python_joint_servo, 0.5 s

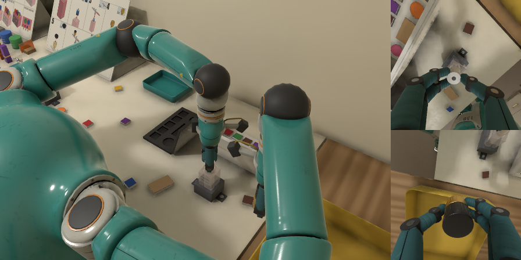R joints -43 102 103 121 -62 106 -162, 331 -375 176, -1 0 -100, 91 42 0, 31, tips 0 -24 145, 12 24 146, -12 24 146. L joints 139 14 -74 81 -74 92 -38, 371 -184 111, -1 0 -100, -71 -70 1, 16, tips 0 15 145, 12 -19 146, -12 -17 146. Torso joints 329. Base. Camera -45 -587 731, 51 55 -66, 73 -68 -1
right.servo_j([-0.751, 1.787, 1.793, 2.116, -1.088, 1.856, -2.821])
right.gripper.move(0.031)
right.move_thumb(0.000, -0.024, 0.145)
right.move_index(0.012, 0.024, 0.146)
right.move_middle(-0.012, 0.024, 0.146)
left.servo_j([2.433, 0.246, -1.288, 1.412, -1.288, 1.609, -0.658])
left.gripper.move(0.016)
left.move_thumb(0.000, 0.015, 0.145)
left.move_index(0.012, -0.019, 0.146)
left.move_middle(-0.012, -0.017, 0.146)
torso.move(0.329)
base.move(0.000, 0.000, 0.000)

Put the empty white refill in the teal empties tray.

right.gripper.move(0.016)
right.move_thumb(0.000, 0.005, 0.131)
right.move_index(0.012, -0.001, 0.136)
right.move_middle(-0.012, -0.001, 0.136)
left.servo_j([2.518, 0.252, -1.223, 1.325, -1.223, 1.702, -0.697])
left.gripper.move(0.001)
left.move_thumb(0.000, 0.003, 0.140)
left.move_index(0.012, -0.009, 0.143)
left.move_middle(-0.012, -0.008, 0.143)
